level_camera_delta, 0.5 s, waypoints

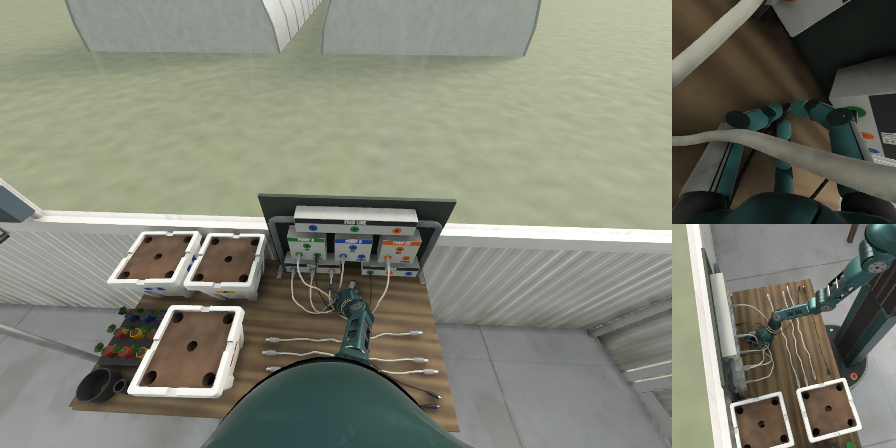R 69 914 458, 22 61 76, 91 -40 5, 14, tips 0 -11 154, 16 9 152, -13 8 152. Base. Camera 1694, 0 74 67, 100 0 0

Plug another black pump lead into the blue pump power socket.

R500429501500500500486t500510495i500500500m516491491
